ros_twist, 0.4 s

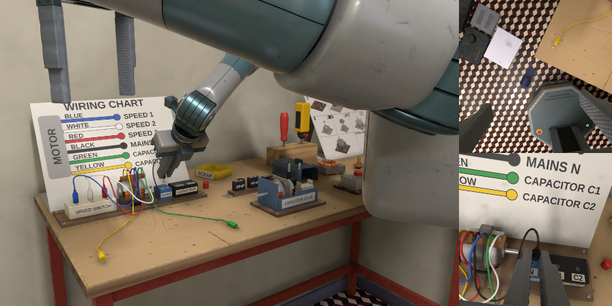R 655 -271 884, 58 -39 -71, -56 -83 0, 12. L 500 147 1133, 0 0 -100, 0 -100 0, 128. Base. Camera 100 611 1174, 37 -90 -22, -92 -38 0

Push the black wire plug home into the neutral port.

right_twist: {linear: {x: 0.004, y: 0.005, z: -0.011}, angular: {x: -0.01, y: -0.03, z: 0.00}}
right_gripper: {position: 0.000}
left_twist: {linear: {x: 0.000, y: 0.000, z: 0.000}, angular: {x: 0.00, y: 0.00, z: 0.00}}
left_gripper: {position: 0.128}
cmd_vel: {linear: {x: 0.000, y: 0.000}, angular: {z: 0.000}}
